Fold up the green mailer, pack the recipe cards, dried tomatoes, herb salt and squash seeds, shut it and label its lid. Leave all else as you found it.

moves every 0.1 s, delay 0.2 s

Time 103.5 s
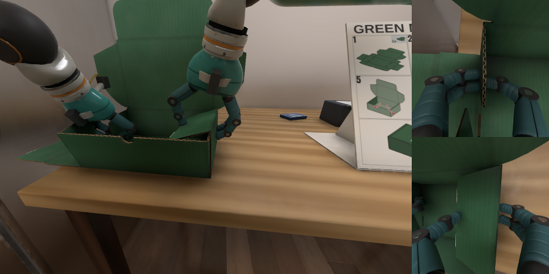C522 R499526325479591535597524496063t500459639i512539641m488539642e584473291 L445536338508583555599498488004t500512628i512491631m488492631e375465278 E508523

Li500495500
hold
hold
hold
hold
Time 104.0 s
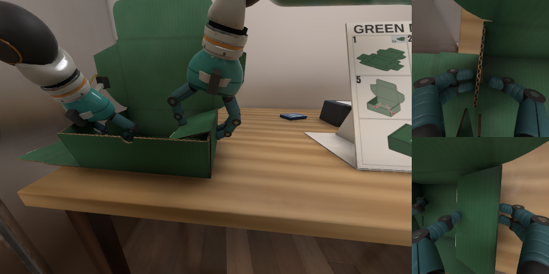C522 R499526325479591535597524496063t500459639i512539641m488539642e584473291 L444536338508583555599499488022t500520629i512481631m488481631e375465278 E508523

hold
L500501501
L501500499498501500500
L500497498500502500500
L498492498506501500500
L497491497512501498500
L498494496515501497500
L500497498512501498500
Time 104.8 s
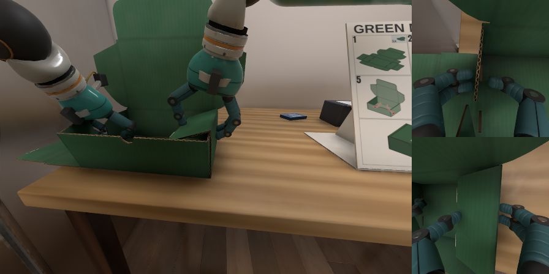C522 R499526325479591535597524496063t500459639i512539641m488539642e584473291 L444534337508581558599499487022t500520629i512481631m488481631e374464276 E508523

L500500500506500499500
hold
hold
hold
hold
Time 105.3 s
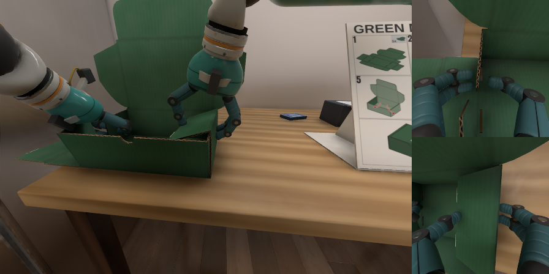C522 R499526325479591535597524496063t500459639i512539641m488539642e584473291 L444532336511570570599498486022t500520629i512481631m488481631e372465272 E508523

L500501502
L500500502
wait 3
L499500500498502498500
L498500499497503497500
L499502499498502498500
L500506500499501499500
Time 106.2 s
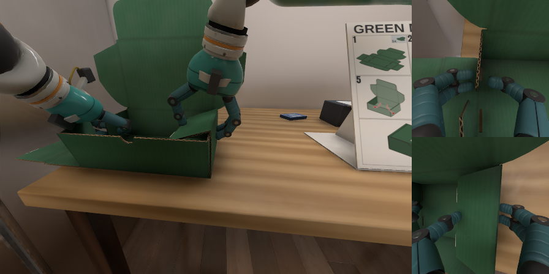C522 R499526325479591535597524496063t500459639i512539641m488539642e584473291 L444532336513571569599497485022t500520629i512481631m488481631e371464271 E508523

L500508501
L500507502
L500508504
L500509506
L499509507
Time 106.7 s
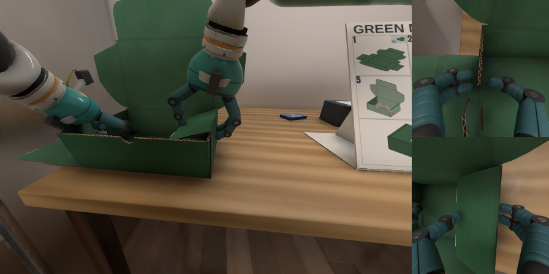C522 R499526325479591535597524496063t500459639i512539641m488539642e584473291 L444533335516572568598495483022t500520629i512481631m488481631e371463271 E508523

L500509509
L501505508
L500505507
L499504506
L499503505
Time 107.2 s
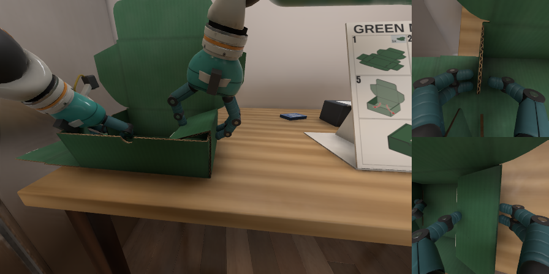C522 R499526325479591535597524496063t500459639i512539641m488539641e584473291 L444535338515572567598495483022t500520629i512481631m488481631e372466272 E508523

hold
hold
hold
R502514502 L500501503
Re496502499 L500497503501501499500e498502495
R502514502e495499498 L499492503e496502492
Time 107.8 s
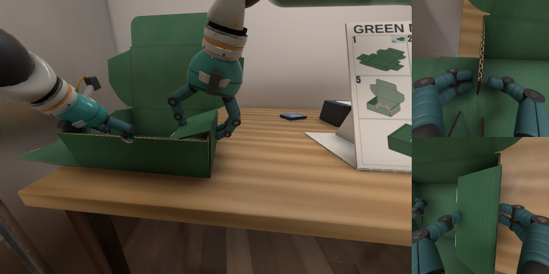C522 R499526325479591535597524496063t500459639i512539641m488539641e584473291 L444536339515572568599496483022t500520629i512481631m488481631e372466273 E508523

R502515502e494496496 L499487502e497499491
Re493495494 L500484501e498498491
Re492492492 L500481502501500500500e499496490
R502515501e492491491 L500482501e500496490
Re490490489 L500482501e500496489
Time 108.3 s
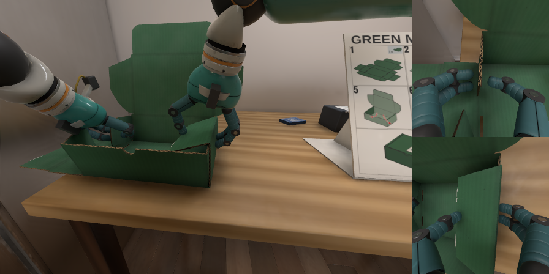C522 R499532324479591536597524496063t500459639i512539641m488539641e584475288 L444535338516571569598495483022t500520629i512481631m488481631e371472268 E508523

Re490490488 L500483501e501497489
Re489491488 L500484501e502497489
R502514502e489492488 L500488501e503500489
R502513502e489494490 L500492501e503502490
R502512502e491497492 L499496500499500500500e503505492
